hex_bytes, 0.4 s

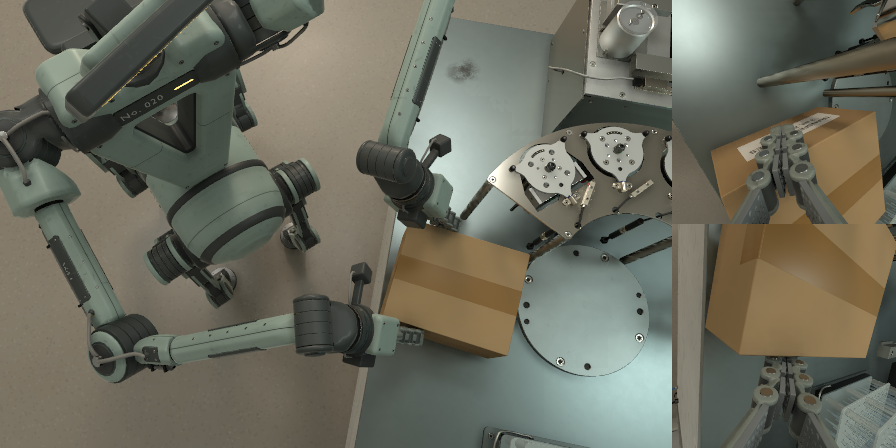R 122 852 65, 61 79 1, 77 -59 -24, 0. L 191 850 246, 51 85 -11, 81 -52 -28, 0. Camera 947, 0 96 28, 100 0 0

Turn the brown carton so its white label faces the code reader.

8746CA73A800704AA0FFF7ED8A884A8847B0B45FFF
